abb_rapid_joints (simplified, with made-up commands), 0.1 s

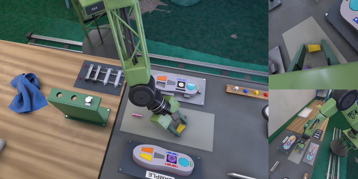R joints 7 48 102 110 29 39, 1018 -14 17, 63 38 -67, 51 -86 0, 49. Torso joints 570. Base. Camera 1100 -223 723, -41 15 -90, 45 89 -5
MoveAbsJ [7.5,48.1,102.3,110.3,29.2,38.9], v10, fine, tool0;
g_MoveTo 49.0;
Set_torso [570.2];
Set_base [0.0,0.0,0.0];

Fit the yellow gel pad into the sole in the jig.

g_MoveTo 32.0;
Set_base [0.1,0.1,0.0];
